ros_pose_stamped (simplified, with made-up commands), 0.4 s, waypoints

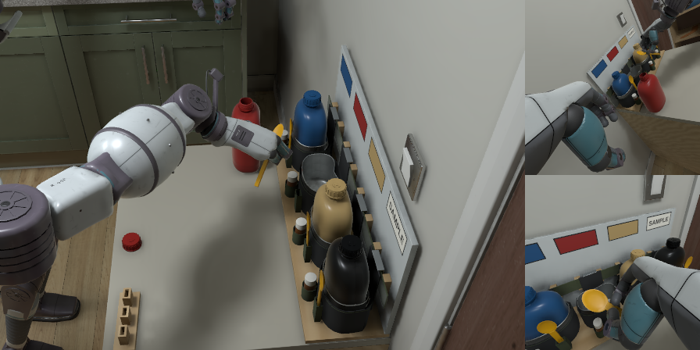R 812 -72 198, 32 51 -80, 85 -53 0, 0, tips 25 42 134, 28 67 134, 9 56 79. L 630 385 284, 13 -9 -99, -81 57 -15, 52, tips 21 -22 153, 34 -94 155, 9 -95 154. Base. Camera 816 -1060 1102, -2 71 -70, 100 4 1
right_pose: {position: {x: 0.8124, y: -0.0716, z: 0.1983}, orientation: {x: -0.830, y: -0.458, z: -0.279, w: 0.154}}
right_gripper: {position: 0.0000}
right_thumb: {thumb_x: 0.0246, thumb_y: 0.0420, thumb_z: 0.1343}
right_index: {index_x: 0.0276, index_y: 0.0673, index_z: 0.1343}
right_middle: {middle_x: 0.0089, middle_y: 0.0561, middle_z: 0.0789}
left_pose: {position: {x: 0.6298, y: 0.3851, z: 0.2842}, orientation: {x: -0.460, y: 0.885, z: -0.068, w: 0.036}}
left_gripper: {position: 0.0524}
left_thumb: {thumb_x: 0.0213, thumb_y: -0.0217, thumb_z: 0.1529}
left_index: {index_x: 0.0339, index_y: -0.0942, index_z: 0.1545}
left_middle: {middle_x: 0.0087, middle_y: -0.0948, middle_z: 0.1541}
base: {forward: 0.0000, left: 0.0000, turn_left: 0.000}

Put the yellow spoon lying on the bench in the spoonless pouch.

right_pose: {position: {x: 0.8260, y: -0.0742, z: 0.1982}, orientation: {x: -0.834, y: -0.349, z: -0.395, w: 0.161}}
right_thumb: {thumb_x: 0.0255, thumb_y: 0.0484, thumb_z: 0.1312}
right_index: {index_x: 0.0281, index_y: 0.0638, index_z: 0.1327}
right_middle: {middle_x: 0.0089, middle_y: 0.0562, middle_z: 0.0787}
left_pose: {position: {x: 0.6299, y: 0.3851, z: 0.2835}, orientation: {x: -0.460, y: 0.885, z: -0.068, w: 0.035}}
left_gripper: {position: 0.0526}
left_thumb: {thumb_x: 0.0212, thumb_y: -0.0218, thumb_z: 0.1529}
left_index: {index_x: 0.0339, index_y: -0.0940, index_z: 0.1545}
